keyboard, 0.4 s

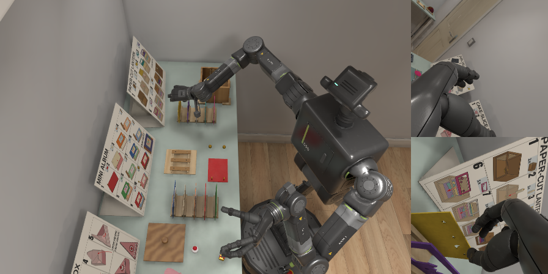R -118 1264 1218, -8 78 61, -100 -8 -3, 24, tips 15 28 125, 23 67 126, 6 67 126, -10 40 66, -22 39 59. L 67 897 374, -100 0 3, 3 5 100, 96, tips 15 12 123, 21 -106 124, 4 -106 125, -13 -107 122, -28 -104 102. Base. Camera 1393, 1 79 61, 100 -1 0

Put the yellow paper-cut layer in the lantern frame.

R> f20 x15 thumb 0 5 -1 index 0 -5 0 middle 0 -5 -1
